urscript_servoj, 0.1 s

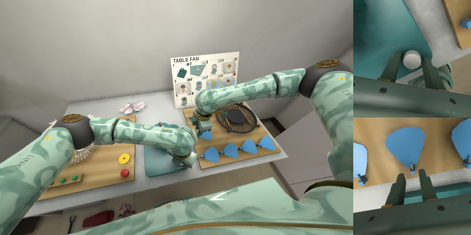R joints 92 43 -113 112 99 -79 5, 415 -193 857, 0 0 -100, -100 2 0, 26. L joints 76 -2 -106 100 95 -96 90, 295 -72 826, 0 0 -100, -72 -70 0, 40. Torso joints 337. Base. Camera 139 -17 1366, 59 -13 -79, -22 -98 0
servoj([1.6043, 0.7502, -1.9733, 1.9464, 1.7233, -1.3822, 0.0941]) # right
rq_move(196) # right
servoj([1.3222, -0.0278, -1.8460, 1.7453, 1.6611, -1.6675, 1.5653]) # left
rq_move(163) # left
set_torso([0.337])
set_base([0.000, 0.000, 0.0000])

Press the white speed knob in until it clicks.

servoj([1.3439, -0.0274, -1.8378, 1.7622, 1.6856, -1.6774, 1.5783]) # left
set_base([0.000, 0.000, -0.0004])
